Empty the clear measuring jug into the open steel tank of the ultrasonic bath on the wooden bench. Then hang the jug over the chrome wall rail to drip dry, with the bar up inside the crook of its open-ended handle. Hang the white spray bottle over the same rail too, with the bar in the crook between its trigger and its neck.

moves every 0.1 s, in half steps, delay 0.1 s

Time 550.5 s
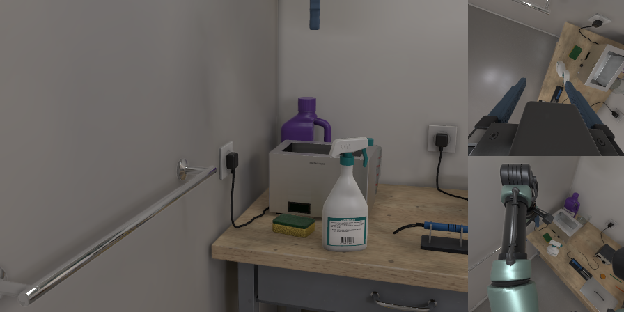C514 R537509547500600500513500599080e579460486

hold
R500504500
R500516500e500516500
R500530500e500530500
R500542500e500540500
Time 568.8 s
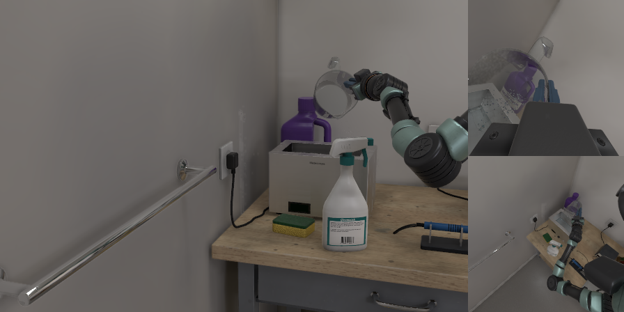C514 R572547645480508598585451521006e587567511

R427500417488488493500
R430502413488488493500
R432504410488488493500
R435506410488488493500e496446420
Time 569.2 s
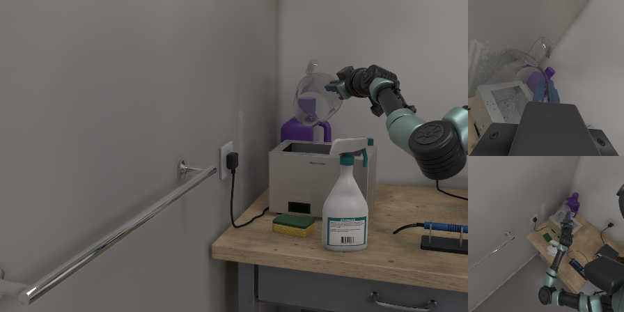C514 R556548626472518594580449533006e584557494

R439506408489486495500e502442420
R441506405488486493500e511444424
R445506403488486493500
R446506401488486493500
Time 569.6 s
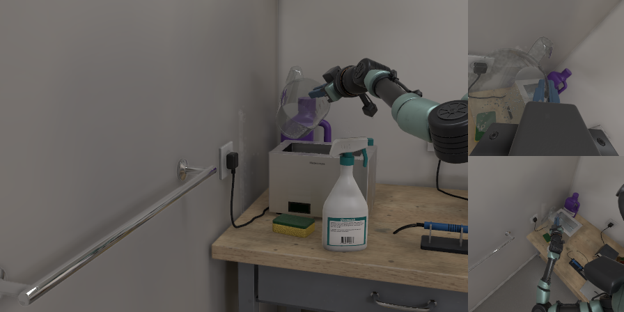C514 R543549605464529589573449546006e587545477

R449508400488484493500
R450506399485482494500
R451508397485482494500e532444447
R454508397486480492500
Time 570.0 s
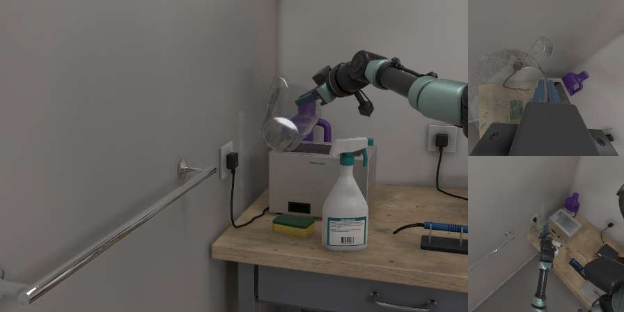C514 R532551582455540580563451560006e594534464

R455508395486478492500
R457508394485478494500e535458466
R455510392483474493500
R454512394483472493500
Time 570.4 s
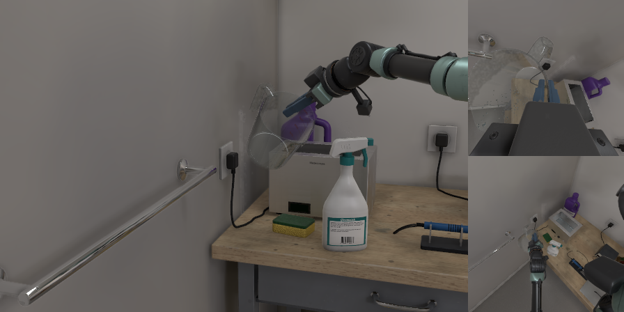C514 R523554559445552566548455576006e602525456

R456512401483470493500e517466487
R457514406482468491500e509464492
R459516420482466494500
R460516433484466495500
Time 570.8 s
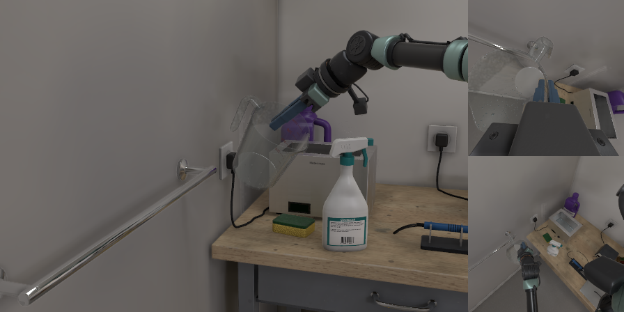C514 R514557538435563543525464590006e604519454

R462516450484466495500
R462518464482466497500
R461522482484466498500e447482538
R464520496486468499500e440484548
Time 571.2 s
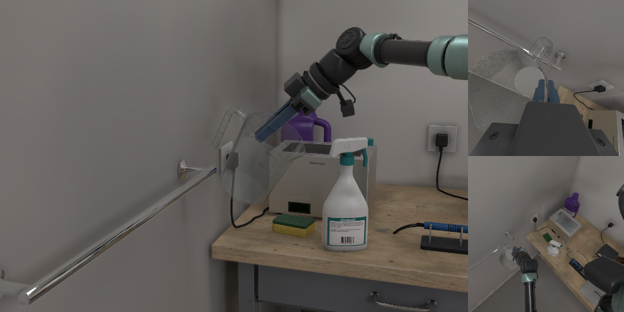C514 R505561530430569518500475597006e596517459

R469516505487474501500e444494549
R477514511490480500500e454502543
R488508506494488501500e471500526
R498502503e491500508
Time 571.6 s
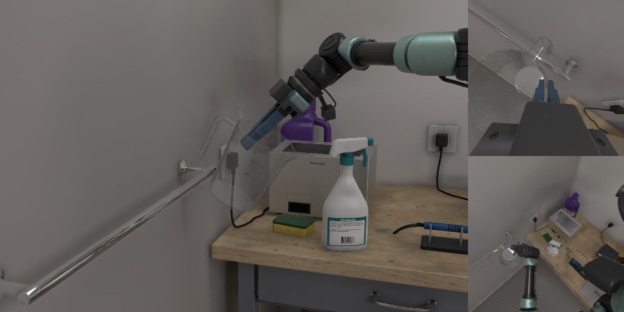C514 R500564531428570501484482597006e587516467

Re499500502
hold
hold
R500498500498502499500
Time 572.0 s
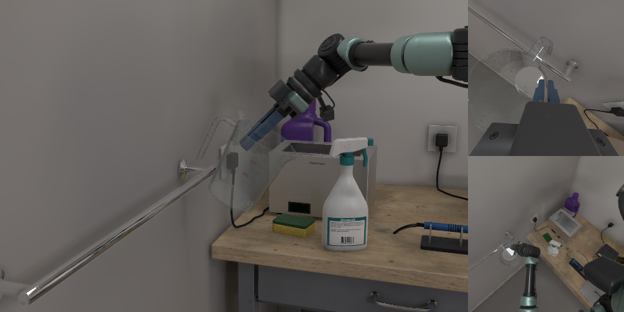C514 R500564531428569501484482597006e587516467

hold
hold
hold
hold
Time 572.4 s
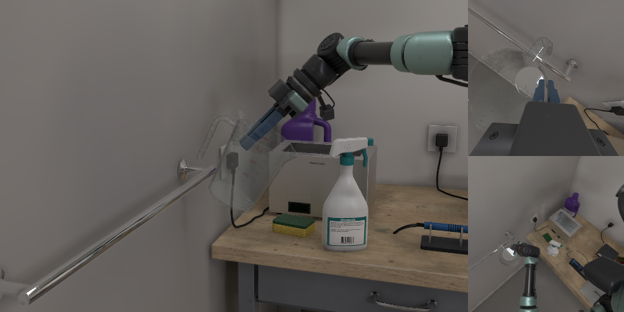C514 R500564531429570501485483597006e587516467

hold
hold
hold
hold
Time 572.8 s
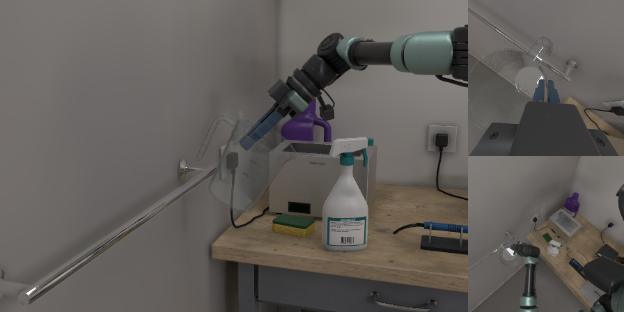C514 R500564531428570501485483597006e587516467

hold
hold
hold
hold
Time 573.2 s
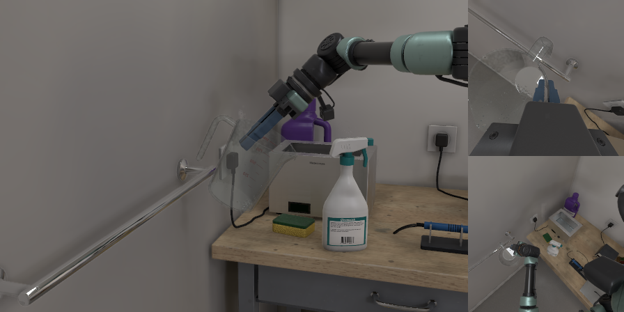C514 R500564531429570501485483597006e587516467

hold
hold
hold
hold
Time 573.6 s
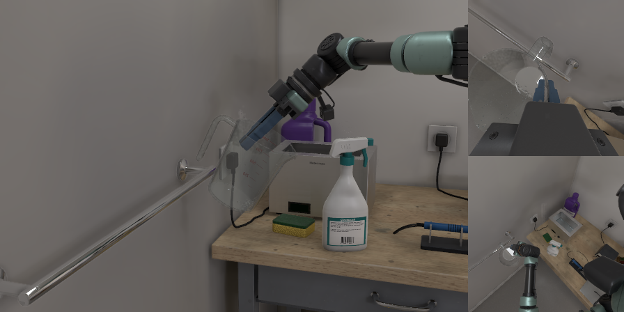C514 R500564531429570501485483597006e587516467

hold
hold
hold
hold
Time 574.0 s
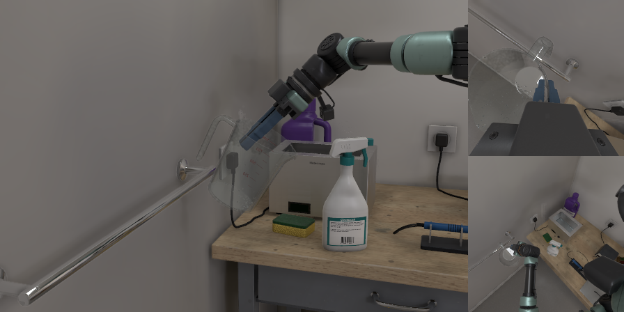C514 R500564531429570501485483597006e587516467

hold
hold
hold
hold
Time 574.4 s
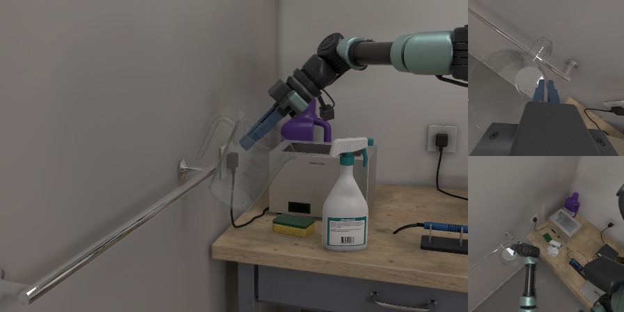C514 R500564531429570501485483597006e587516467

hold
hold
hold
hold
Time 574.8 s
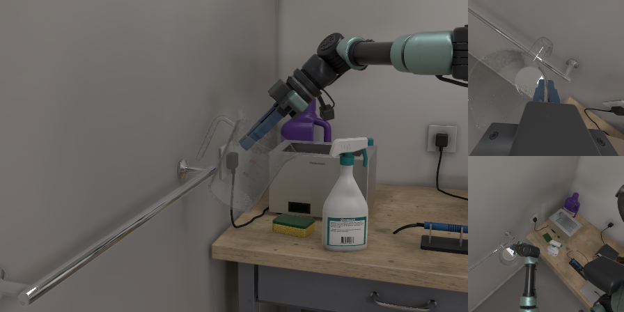C514 R500564531429570501485483597006e587516467

hold
hold
hold
hold
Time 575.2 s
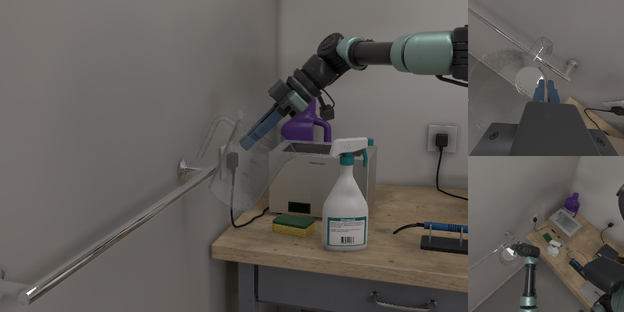C514 R500564531429570501485483597006e587516467

hold
hold
hold
hold
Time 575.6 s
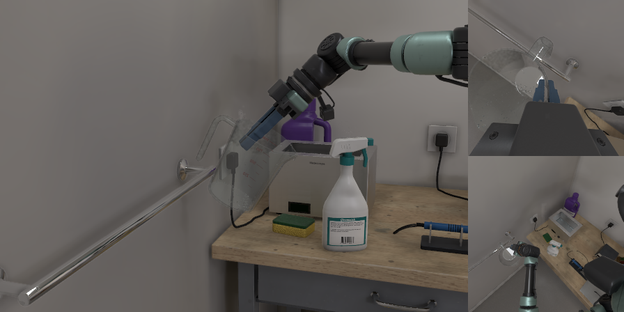C514 R500564531429570501485483597006e587516467

hold
hold
hold
hold
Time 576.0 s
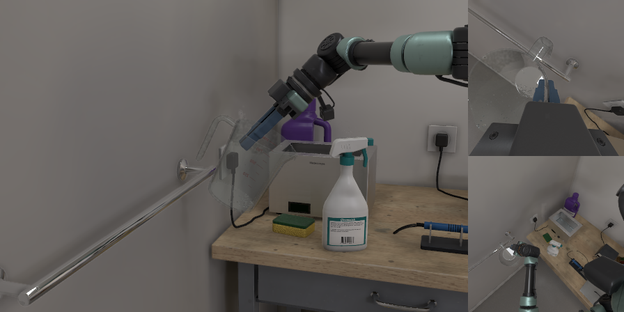C514 R500564531429570501485483597006e587516467

hold
hold
hold
hold
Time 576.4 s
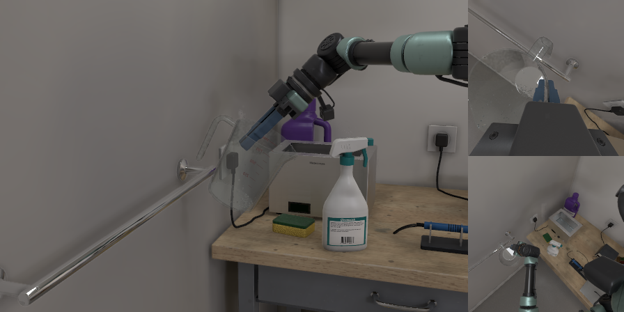C514 R500564531429570501485483597006e587516467

hold
hold
hold
hold
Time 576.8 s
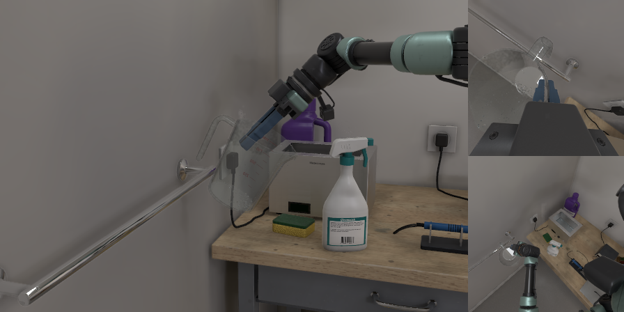C514 R500564531429570501485483597006e587516467

hold
hold
hold
hold
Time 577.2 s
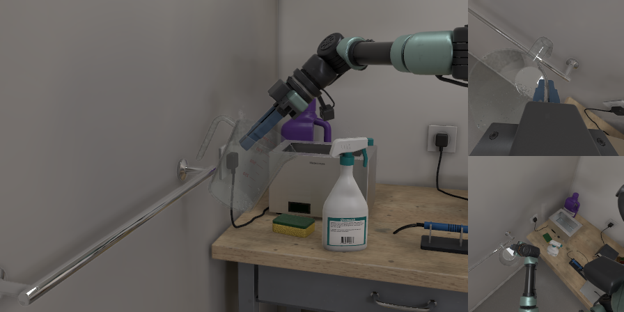C514 R500564531429570501485483597006e587516467

hold
hold
hold
hold
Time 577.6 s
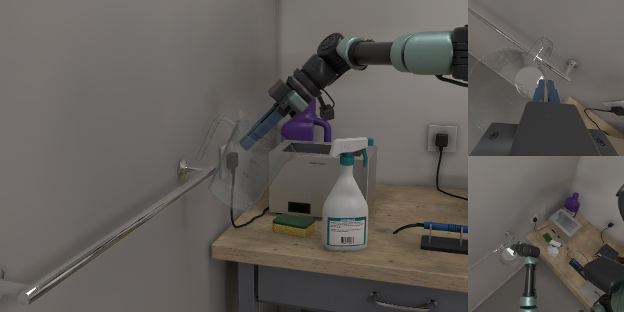C514 R500564531429570501485483597006e587516467

hold
hold
hold
hold
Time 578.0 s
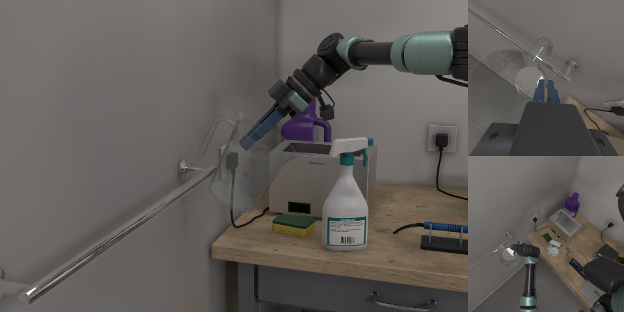C514 R500564531429570501485483597006e587516467

hold
hold
hold
hold
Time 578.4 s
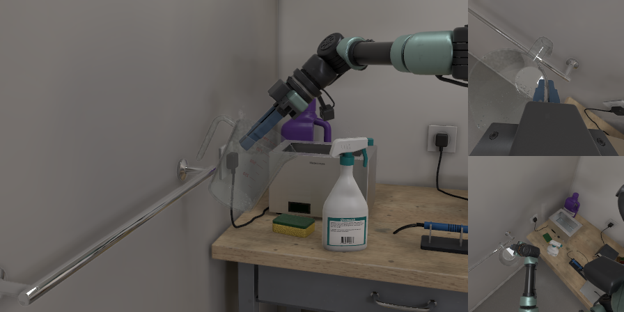C514 R500564531429570501485483597006e587516467

R493510502
R484520505
R478530506502500501500
R477538508503500502500
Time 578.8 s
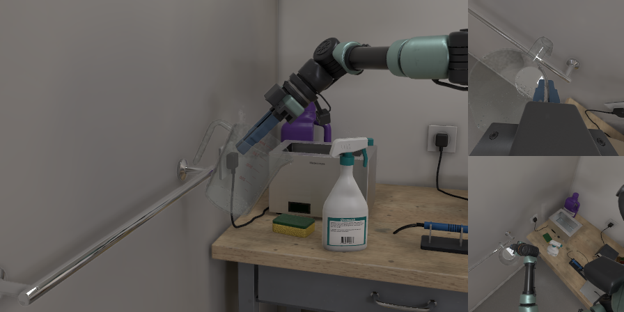C514 R497568532428570502485482597006e585519469

R478544509502500504500
R478546509501500506500
R477550508502500507500
R476552509502500507500e495538516
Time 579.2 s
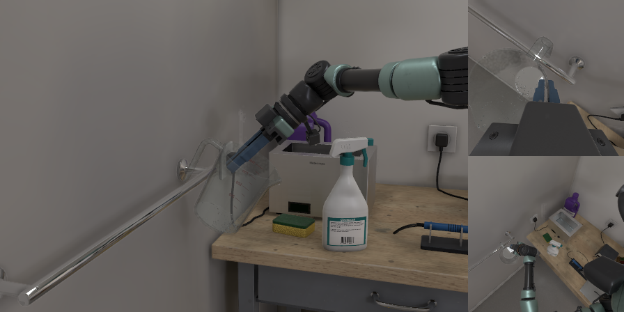C514 R492579534426567503486480597006e584527472

R476554509502500507500e494532518
R475552511503500510500
R478548509503500510500
R484540505502500507500
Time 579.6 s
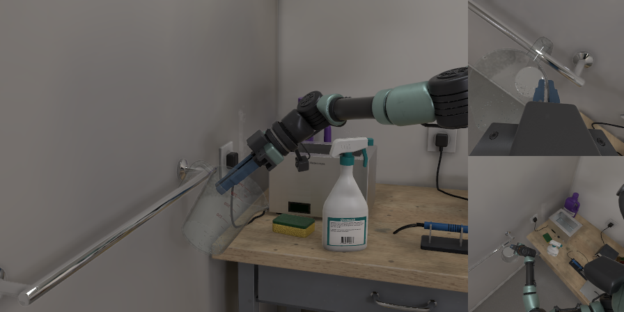C514 R486590536422562505487477596006e583536476

R489526505502500504500
R493514502500500503500
hold
hold
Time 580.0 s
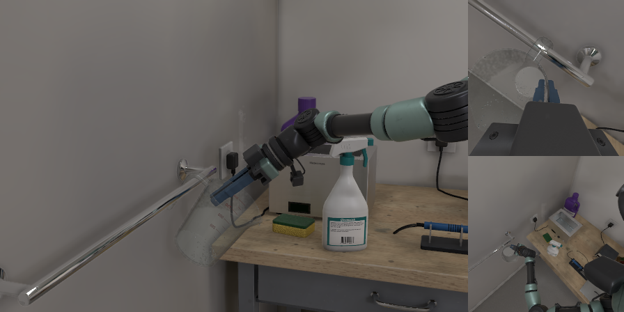C514 R484594537420560505488476596006e583539478

R503502500
hold
R503502500503500500528
hold
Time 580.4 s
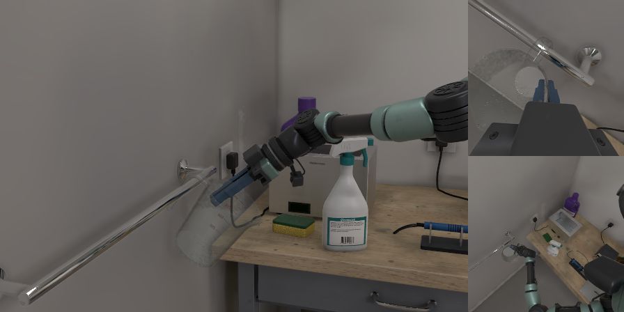C514 R484594537420560506488475596010e583540478

R502502501500498500500
R500500500
hold
hold
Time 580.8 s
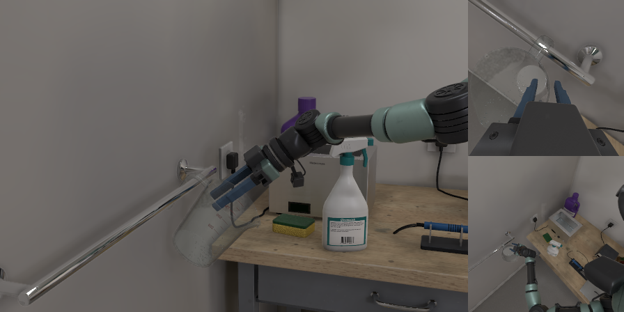C514 R484595537420560505487475596034e583540478

hold
R513488499
R528476499e507482480
R548464496
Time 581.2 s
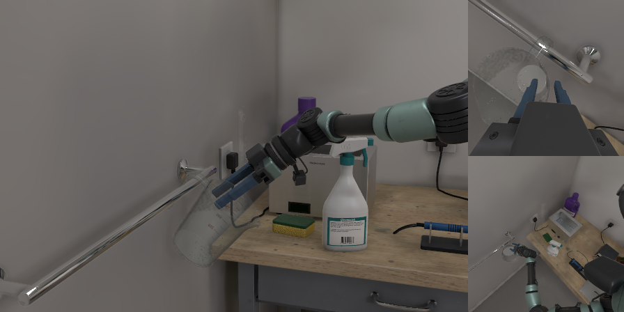C514 R487592537420560505487475596034e584538476

R561456495501500498526
R564454495500502493500
R559458494501502486500e513456469
R548472493502504474500e504446478
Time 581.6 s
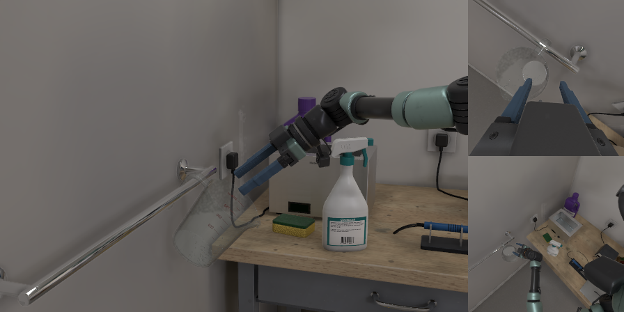C514 R501582536423564506487475596060e589532468

R538482493500506466500
R532484494500506463500
R531484495501508461500
R533482502501508461500
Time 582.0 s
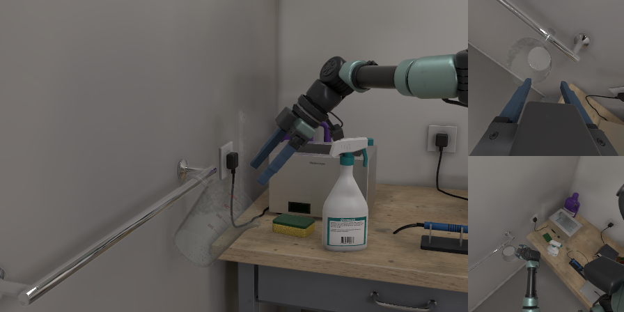C514 R508579534443582510486478597060e588522466

R536480509500508463500
R540478520499510464500
R544476528499510464500
R549472538497510463500
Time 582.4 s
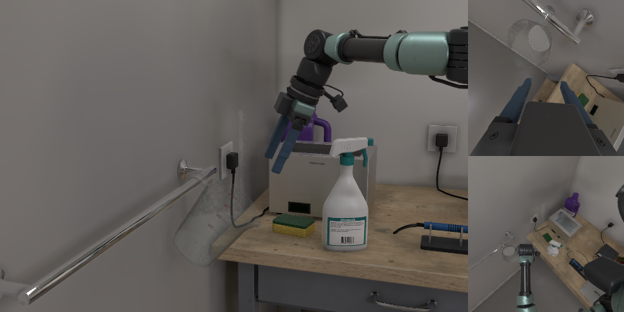C514 R517574538468594513487482598060e584515471

R553470549497510463500e466470547
R559468558497510463500e465468554
R561468565497510463500
R563468573494510464500
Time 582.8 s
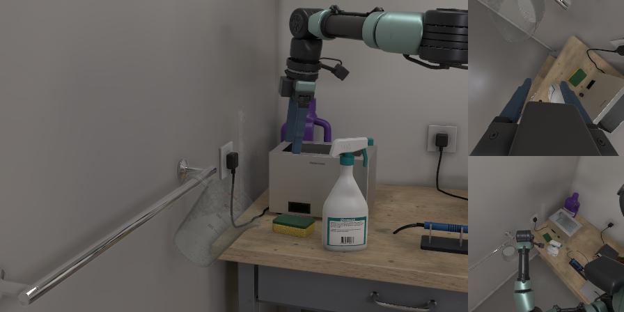C514 R530567550497599512491488599060e576510482

R565468577494510464500
R565472577494508464500
R561476572493508465500e473490587
R557484561492508464500
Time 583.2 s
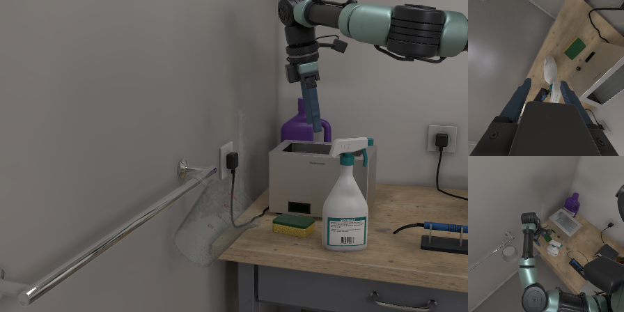C514 R543560567524597507495494600060e569508500

R548490550493508465500
R533500532494506471500e492504558
R522504514494504478500e497496538
R510502503e497492520
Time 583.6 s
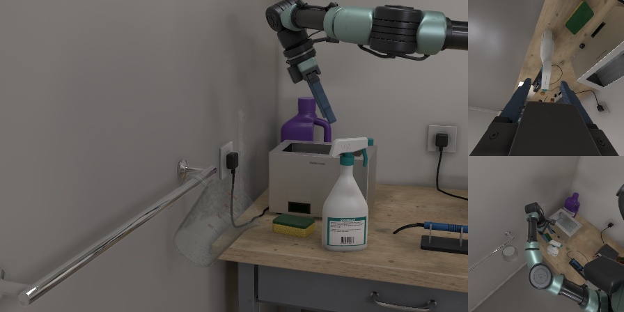C514 R551559574545589500499500600060e567508514

R502502501500500497500
hold
hold
R510520500
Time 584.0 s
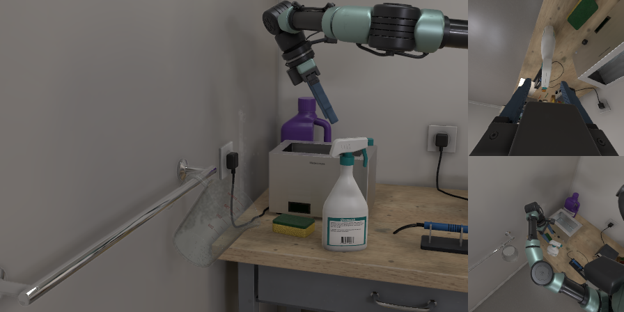C514 R552560575546589500499501600060e567508514

R520540503502500501500
R526552502
R527556500500498503500
R527554500
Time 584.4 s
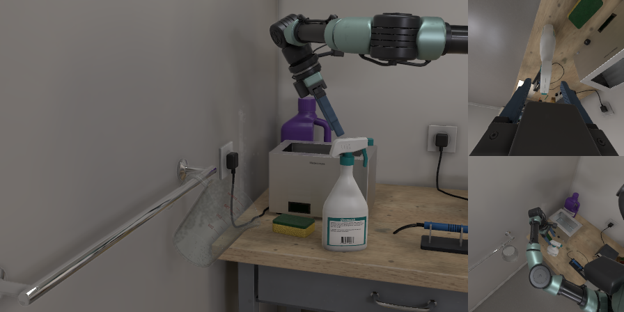C514 R557570575545589501499500600060e567513510

R524548501e501518486
R519538501
R513526499
hold
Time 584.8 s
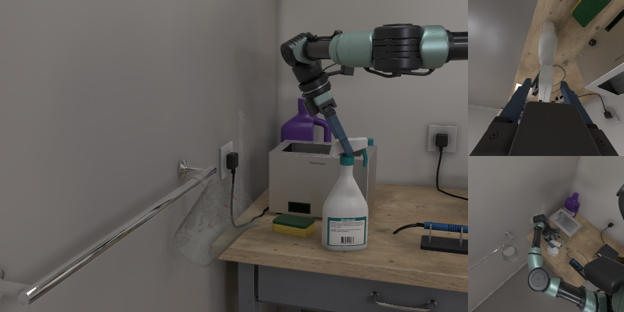C514 R561579575545589501499500600060e567517508

R501502498
R500500500
R500500500500500500460
R500500500500500500460
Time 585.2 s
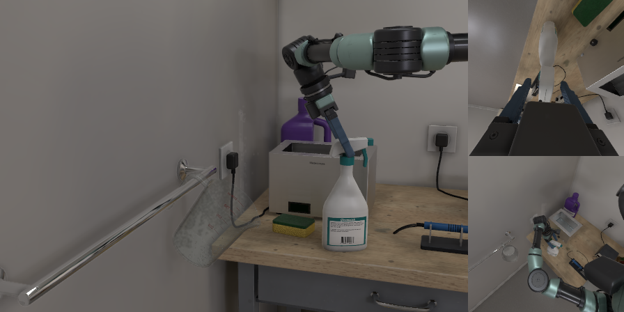C514 R561579575545589501498500600051e567517508

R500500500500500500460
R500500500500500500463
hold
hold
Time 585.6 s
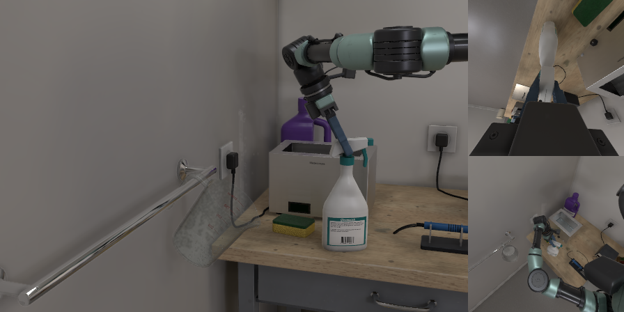C514 R561579575545589501498500600024e567517508

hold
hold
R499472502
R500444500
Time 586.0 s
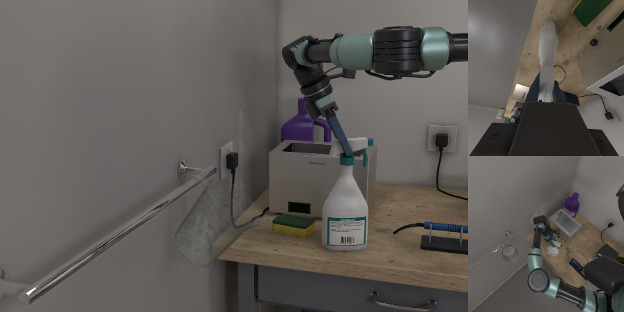C514 R561578575545589500498500600024e567517508

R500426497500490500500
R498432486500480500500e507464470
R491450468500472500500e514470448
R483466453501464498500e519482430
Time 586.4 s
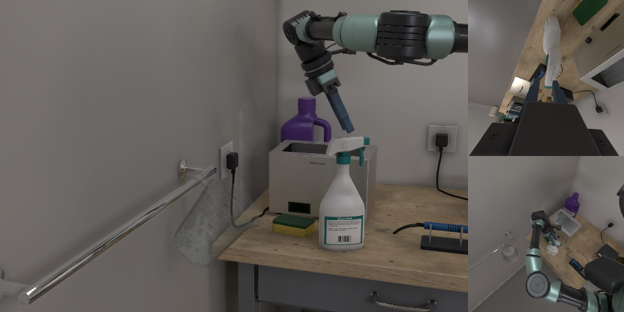C514 R560563572544590507485500599014e569509501

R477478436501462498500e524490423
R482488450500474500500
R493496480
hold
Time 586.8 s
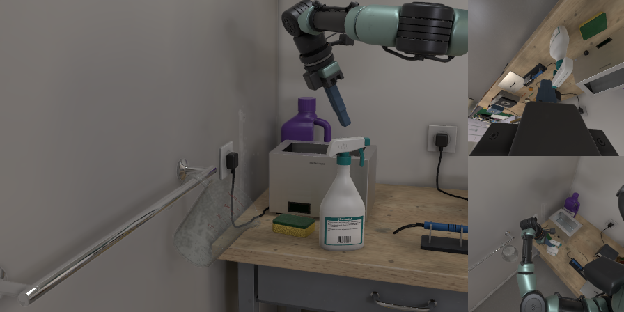C514 R557560562542589516466499594000e573508490

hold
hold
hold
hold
